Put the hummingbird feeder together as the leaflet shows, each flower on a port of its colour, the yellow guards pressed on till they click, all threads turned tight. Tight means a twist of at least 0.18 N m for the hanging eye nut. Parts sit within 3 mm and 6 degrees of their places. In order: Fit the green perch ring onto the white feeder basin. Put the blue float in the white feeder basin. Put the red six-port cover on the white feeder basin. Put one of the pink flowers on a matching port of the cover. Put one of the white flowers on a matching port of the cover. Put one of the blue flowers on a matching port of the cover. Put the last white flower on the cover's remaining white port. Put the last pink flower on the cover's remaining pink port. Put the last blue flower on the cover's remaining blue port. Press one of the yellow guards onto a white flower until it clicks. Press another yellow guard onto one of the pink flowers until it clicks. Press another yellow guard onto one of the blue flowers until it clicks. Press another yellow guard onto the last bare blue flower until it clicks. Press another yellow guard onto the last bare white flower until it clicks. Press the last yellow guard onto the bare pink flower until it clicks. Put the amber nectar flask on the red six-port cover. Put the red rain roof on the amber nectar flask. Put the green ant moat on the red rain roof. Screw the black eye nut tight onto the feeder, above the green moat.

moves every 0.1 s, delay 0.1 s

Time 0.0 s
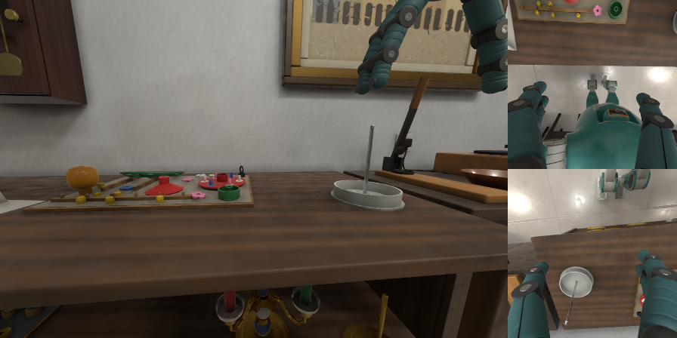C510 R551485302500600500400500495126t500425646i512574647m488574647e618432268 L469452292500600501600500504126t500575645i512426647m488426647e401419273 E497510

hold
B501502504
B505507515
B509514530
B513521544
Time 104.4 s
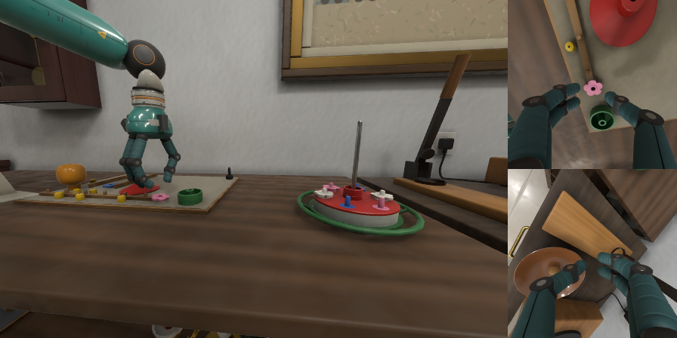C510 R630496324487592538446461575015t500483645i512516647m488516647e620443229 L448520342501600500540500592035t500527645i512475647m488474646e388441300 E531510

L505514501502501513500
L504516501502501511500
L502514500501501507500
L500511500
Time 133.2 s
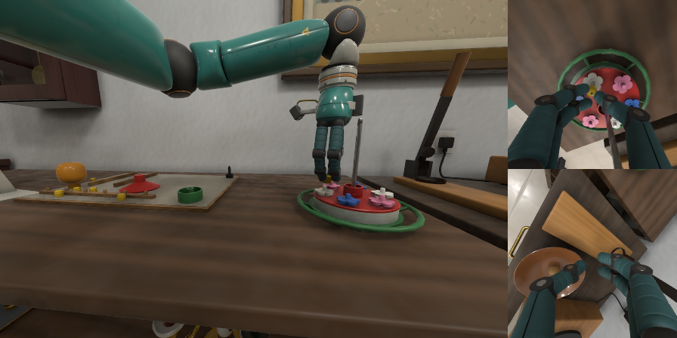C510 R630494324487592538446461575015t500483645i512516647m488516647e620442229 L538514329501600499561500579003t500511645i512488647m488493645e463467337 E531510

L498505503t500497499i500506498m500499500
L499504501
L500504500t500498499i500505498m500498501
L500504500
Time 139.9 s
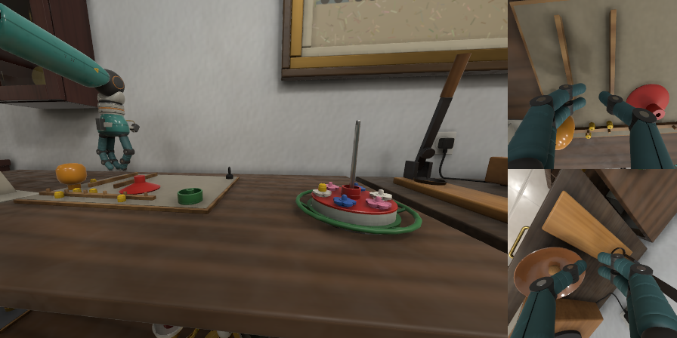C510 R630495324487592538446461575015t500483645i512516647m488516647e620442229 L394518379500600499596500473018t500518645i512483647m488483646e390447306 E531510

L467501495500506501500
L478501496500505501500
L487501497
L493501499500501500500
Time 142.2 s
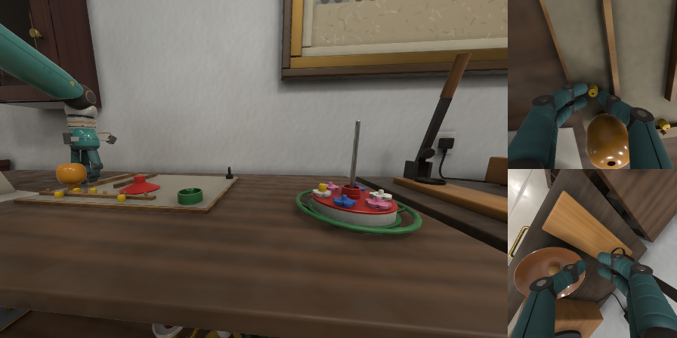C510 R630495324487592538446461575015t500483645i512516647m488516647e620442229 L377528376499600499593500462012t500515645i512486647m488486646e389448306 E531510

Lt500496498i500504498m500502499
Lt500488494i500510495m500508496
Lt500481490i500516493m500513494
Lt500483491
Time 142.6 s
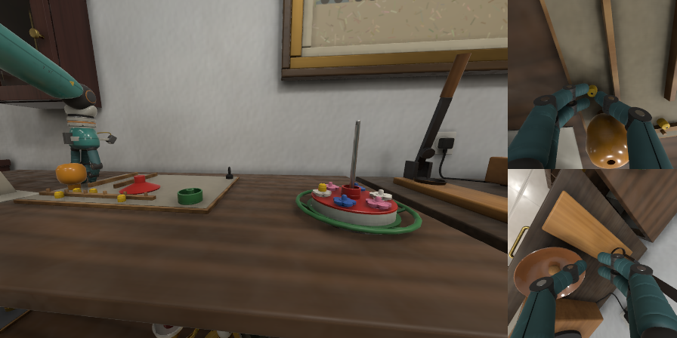C510 R630495324487592538446461575015t500483645i512516647m488516647e620442229 L377527376499600499593500462004t500511644i512487646m488491644e389448305 E531510

Li500518492
Lt500487494i500521491m500504499
L500499500t500489495i500520491m500502500
L501493500t500489496
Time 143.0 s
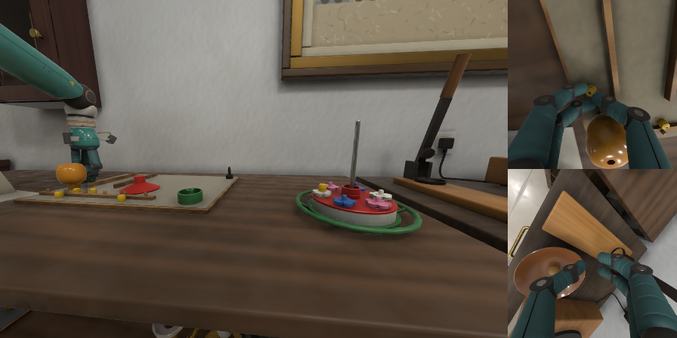C510 R630495324487592538446461575015t500483645i512516647m488516647e620442229 L377527376499600499593500462000t500508643i512486647m488499641e389448305 E531510

L504487501t500490496i500519492m500501500
L516485502t500493497i500514494m500499500
L530487503t500499500i500510497m500494503
L544490502500499500500t500501500i500508497m500493503
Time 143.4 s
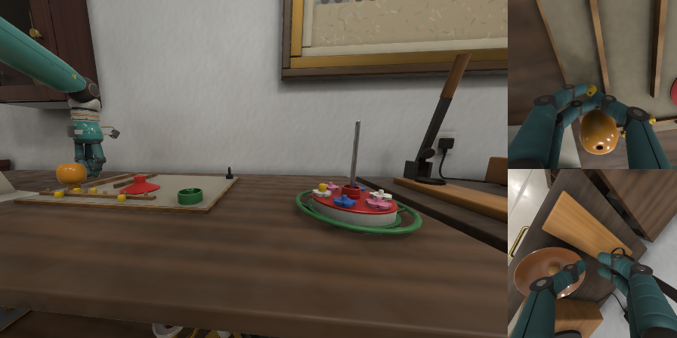C509 R630495324487592538446461575015t500483645i512516647m488516647e620442229 L382522376499600499593500462000t500509644i512486647m488498642e389446305 E531510

L553492500500498500500i500509497m500494503
L557493496500498500500i500507497m500496501
L558493492500498500500t500497499i500506498
L558494489500498500500t500495499m500499500
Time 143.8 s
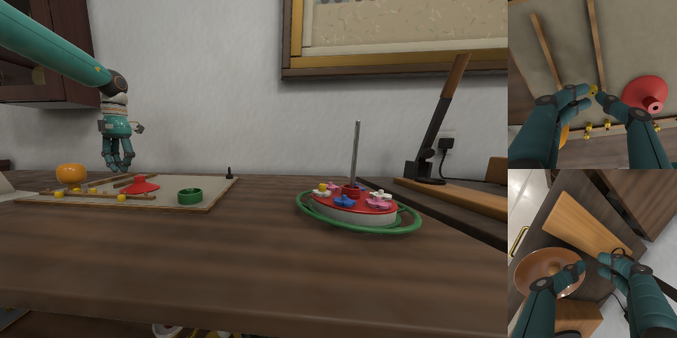C510 R630495324487592538446461575015t500483645i512516647m488516647e620442229 L405519376499600499593501464006t500513645i512488646m488491645e389445304 E531510

L557496488500498499500i500506498m500501500
L557497487499498499500t500495498
L557497487499498500500t500495498i500507497
L557498486500497500500t500496498
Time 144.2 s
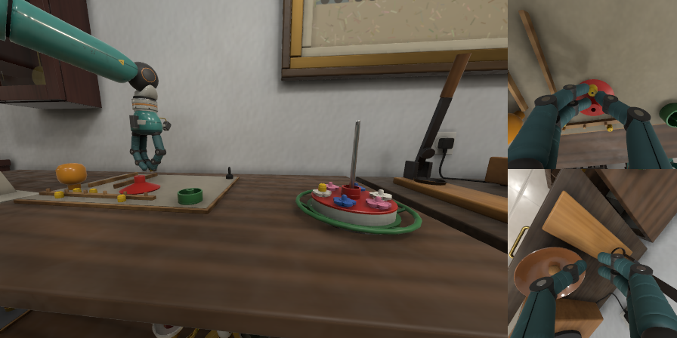C509 R630495324487592538446461575015t500483645i512516647m488516647e620442229 L430516370499600499594500467005t500512645i512488647m488491645e391447307 E531510

L557498486t500497499i500507498m500499500e513513519
L557498485500498499500i500506498e517511521
L558498485500498499500e522514524
L556500484499497500500
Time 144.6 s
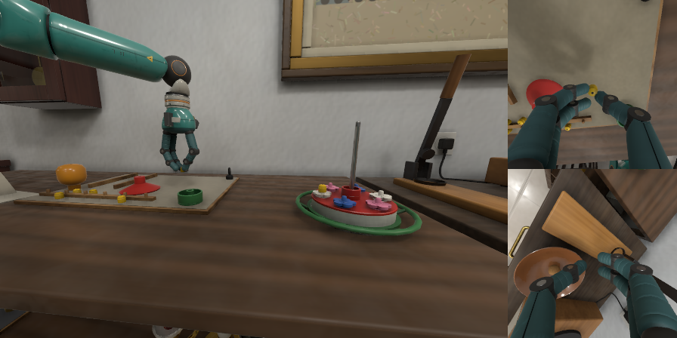C510 R629495322487592538446461575015t500483645i512516647m488516647e618442227 L454515362500600499596500470006t500512645i512488647m488491645e395452314 E531510

L557499485500497500500
L557499485500498499500
L557500484500498499500
L557499484500497500500
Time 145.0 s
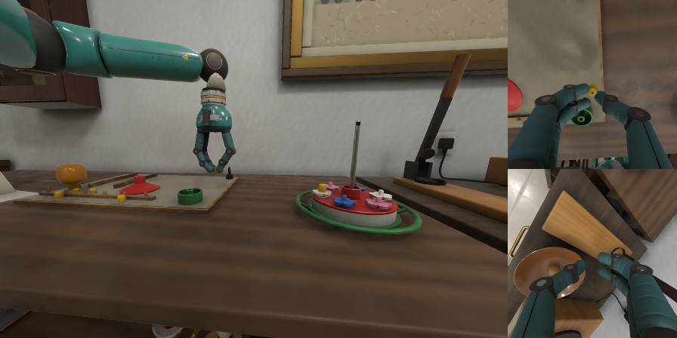C510 R630495324487592538446461575015t500483645i512516647m488516647e620442229 L480515357500600499597500474006t500512645i512488647m488491645e409460326 E531510

L557499484
L556500485500498500500
L557500484500498499500e550506513
L557500484500497499500
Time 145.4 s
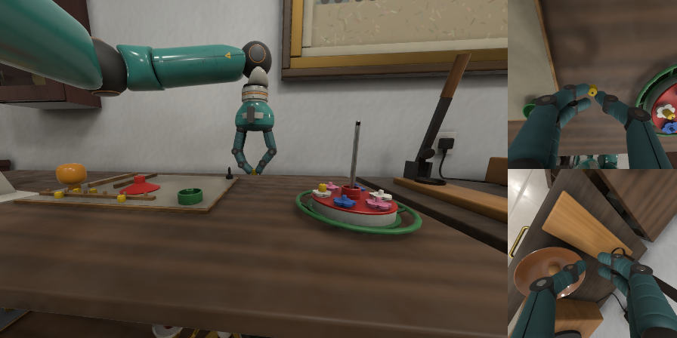C510 R630495324487592538446461575015t500483645i512516647m488516647e620442229 L505515350499600499597500478006t500512645i512488647m488491645e429467335 E531510

L556500484
L554501485500498500500
L551499486500498500500
L543499488501498500500
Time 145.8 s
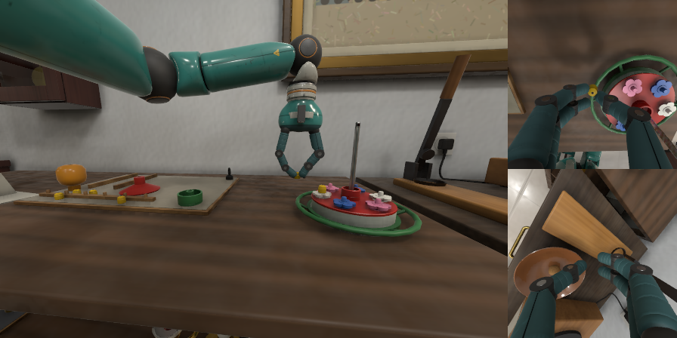C510 R629495322487592538446461575015t500483645i512516647m488516647e618442227 L527515341499600498598500481006t500512645i512488647m488491645e451469336 E531510

L532500490501498499500
L521500494
L514500497
L508500498
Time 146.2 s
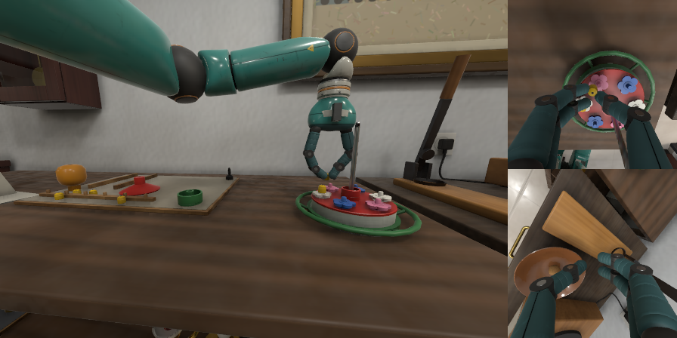C510 R629495322487592538446461575015t500483645i512516647m488516647e618442227 L540514338500600499599500483006t500512645i512488647m488491645e465469335 E531510

L504500499
hold
hold
hold
L501503501499500501500
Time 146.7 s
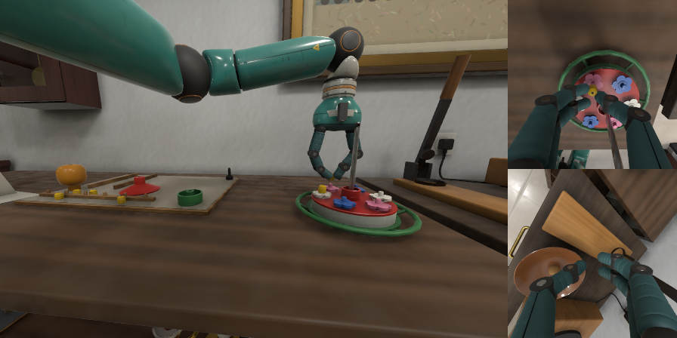C510 R629495322487592538446461575015t500483645i512516647m488516647e618442227 L542514337500600499599500483006t500512645i512488647m488491645e467469334 E531510

L501506501499500502500
L501506501499500502500
L500504501
L500504500
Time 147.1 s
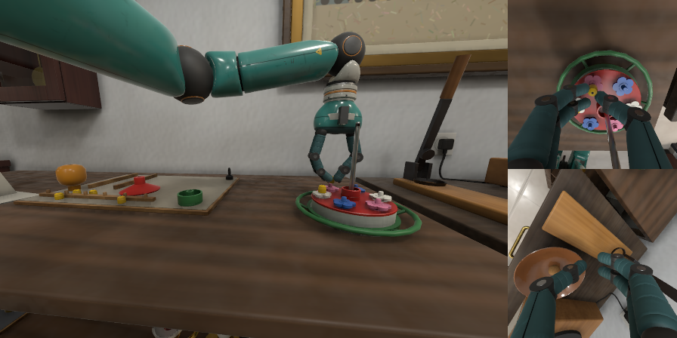C510 R629495322487592538446461575015t500483645i512516647m488516647e618442227 L542516337498600498598502483006t500512645i512488647m488491645e469470334 E531510

L500504500
L500504500
L500504500
L500504500
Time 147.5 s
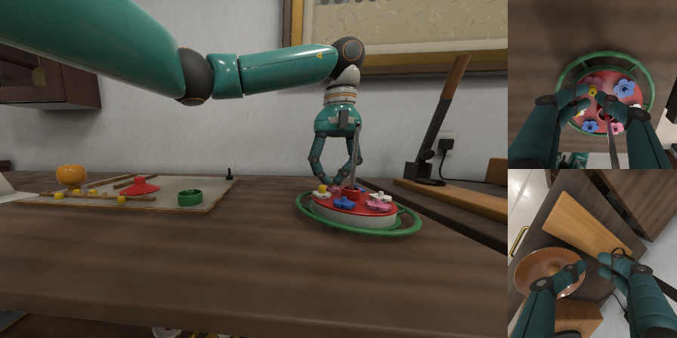C510 R629495322487592538446461575015t500483645i512516647m488516647e618442227 L542518338498600498598502483006t500512645i512488647m488491645e469470334 E531510

L500503500
L500504500
L500504500t500495498i500507497m500501500
L500505500t500494498i500508497m500502500
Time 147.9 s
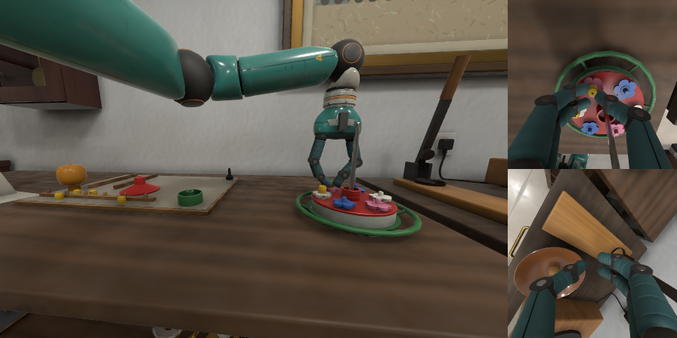C510 R629495322487592538446461575015t500483645i512516647m488516647e618442227 L542519338498600498599502483006t500512645i512488647m488491645e469471334 E531510

L500506500t500493497i500509496m500503499
L499506500t500492497i500511496m500504499
L499506500t500491497i500512496
Lt500491497m500503499
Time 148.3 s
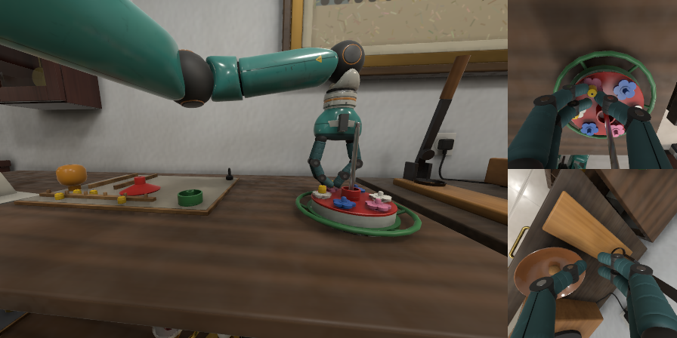C510 R629495322487592538446461575015t500483645i512516647m488516647e618442227 L542519338498600498598501483004t500511645i512487646m488493645e469471334 E531510

hold
Lt500493497i500512496m500500499
Lt500494498i500511496m500499500
Lt500495498
L500502501
L500499502t500494498i500512496
L500498502t500493497
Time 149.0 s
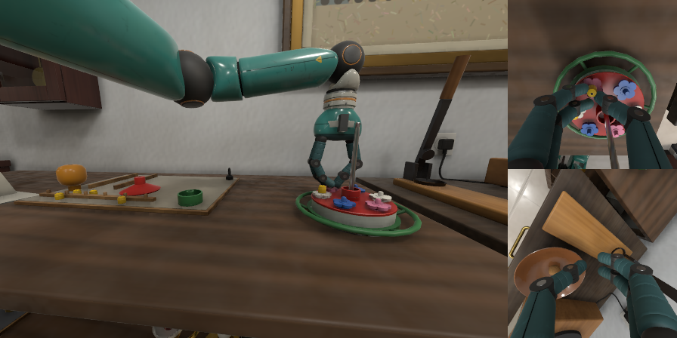C510 R629495322487592538446461575015t500483645i512516647m488516647e618442227 L542519338498600498599501483003t500511645i512487646m488495644e469471334 E531510

L500497501
L500497501i500511496
Lt500493497i500510496
Lm500499500
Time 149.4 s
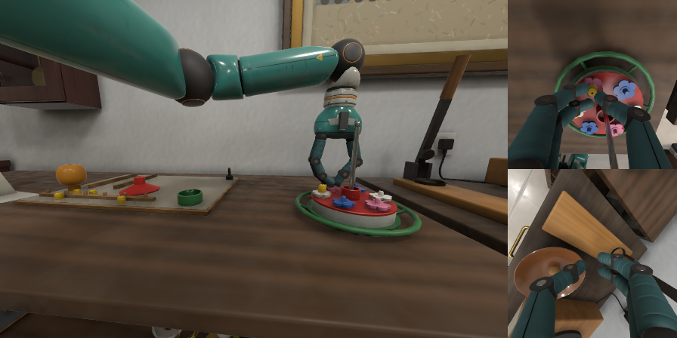C510 R629495322487592538446461575015t500483645i512516647m488516647e618442227 L542518338498600498598502483003t500511645i512488647m488495644e469471334 E531510

Lt500495498i500509497m500498501
Lt500494498
hold
Lt500495498i500507497
L500501500t500498499i500502499m500501500
L500502500t500501500i500499500m500500499
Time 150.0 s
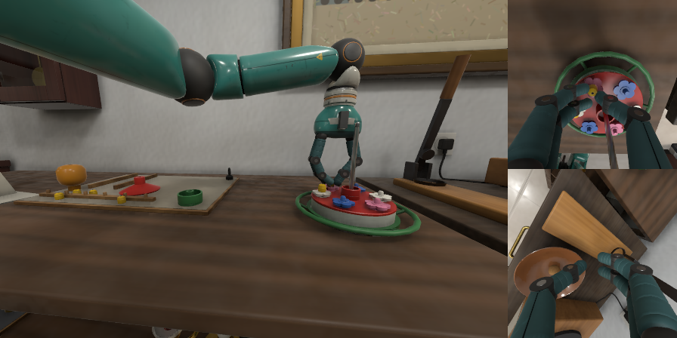C510 R629495322487592538446461575015t500483645i512516647m488516647e618442227 L542518338498600498598502483004t500512646i512488647m488493645e469470334 E531510

Lt500502500i500498500m500498500
Lt500503500i500497500m500496500
Lt500504500i500496500m500495501
Lm500496500
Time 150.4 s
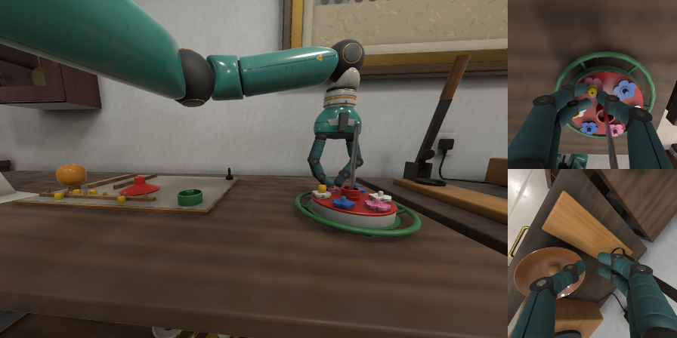C510 R629495322487592538446461575015t500483645i512516647m488516647e618442227 L542519338498600498598502483009t500515646i512485647m488491644e469471334 E531510

Li500498500m500495501
L500499500t500501500m500495502
L499493500t500501500
L496487501500499500500m500497501
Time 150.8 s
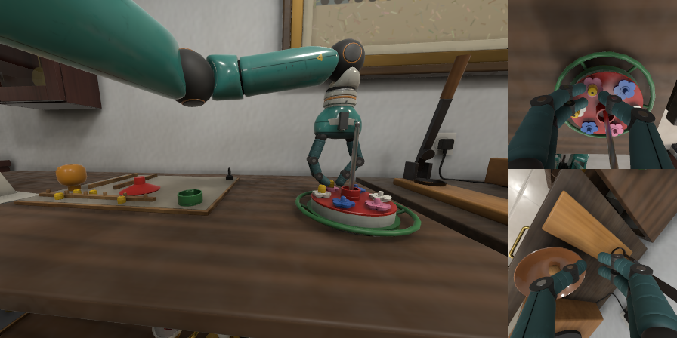C510 R629495322487592538446461575015t500483645i512516647m488516647e618442227 L542518338498600498598502483016t500517646i512482647m488486646e469471334 E531510

L484485502500498500500i500501500
L470487503500497500500
L457491502500496500500m500499500
L449496501500495500500
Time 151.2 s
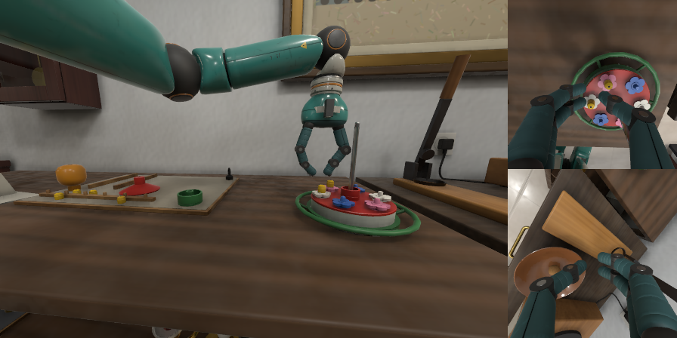C510 R628495322487592538446461575015t500483645i512516647m488516647e618442227 L533512339498600498599502486017t500518646i512483647m488484646e462468335 E531510

L444499499500495500500
L443502498500495500500
L443504498500495500500
L443504497499495500500
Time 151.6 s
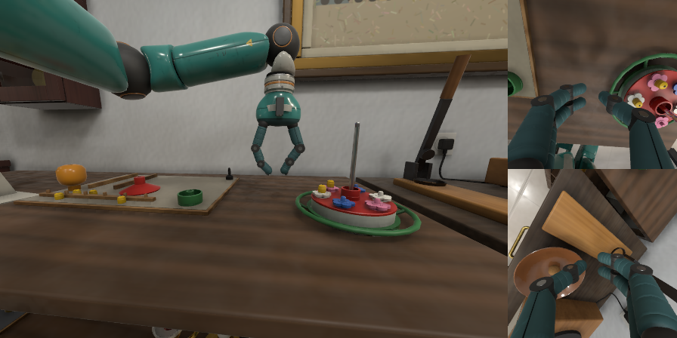C510 R629495322487592538446461575015t500483645i512516647m488516647e618442227 L509512339499600499600501494017t500518646i512483647m488483646e439467336 E531510

L443504497499495500500e443487482
L443504497500495500500e443481476
L443504497500495501500
L443503498500495500500
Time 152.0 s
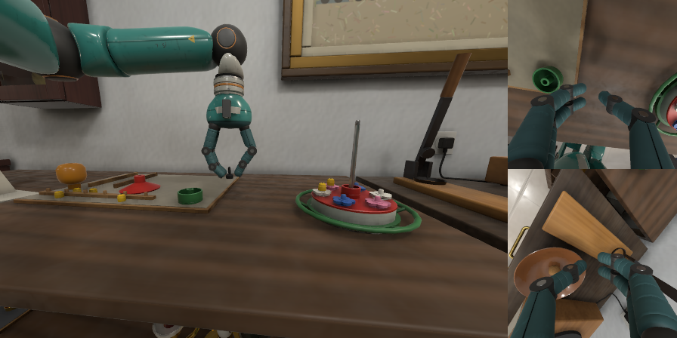C510 R630495324487592538446461575015t500483645i512516647m488516647e620442229 L486514339500600499600500502017t500518646i512483647m488483646e415462329 E531510

L443506498499495500500
L444504498499495500500
L444504497500495500500
L444504497500495500500
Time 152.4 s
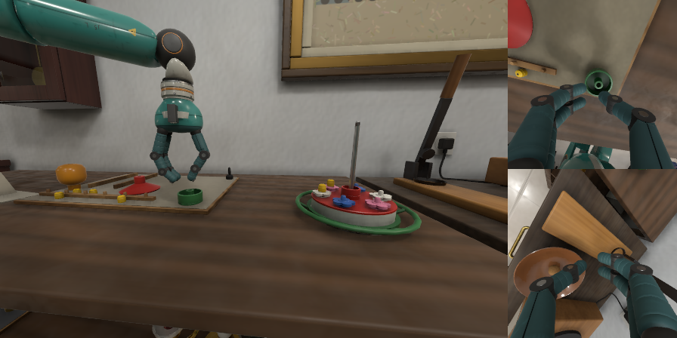C510 R630496324487592538446461575015t500483645i512516647m488516647e620443229 L461517339500600499600500509017t500518646i512483647m488483646e394450312 E531510

L446504498500495500500
L450503498500495500500e488477461
L459503498500496501500
L468503499500497501500
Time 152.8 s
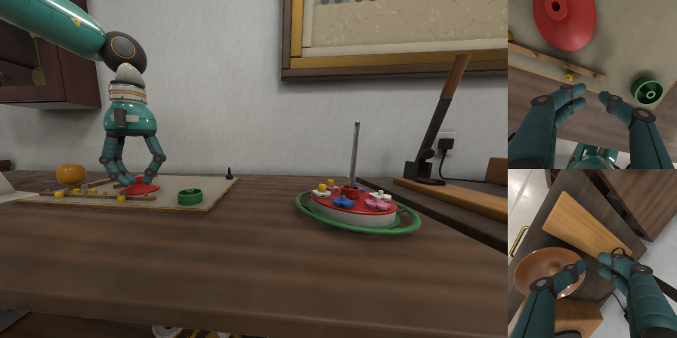C509 R630496324487592538446461575015t500483645i512516647m488516647e620443229 L438518338500600499599500517017t500518646i512483647m488483646e386436292 E531510

L478502499
L486501499500499500500
L492501500
L495501500
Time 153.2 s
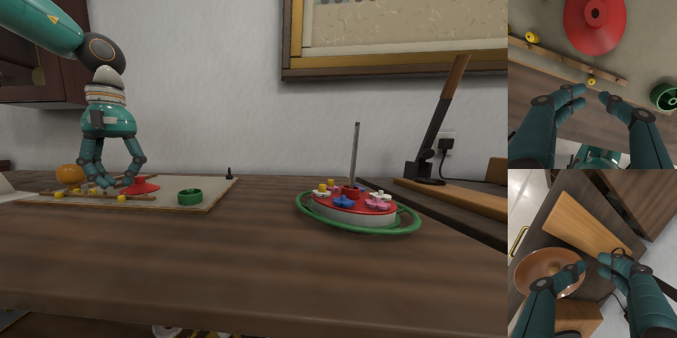C510 R630496324487592538446461575015t500483645i512516647m488516647e620443229 L429519337500600499598500519017t500518646i512483647m488483646e384433285 E531510

hold
hold
hold
L501509501
L502518502
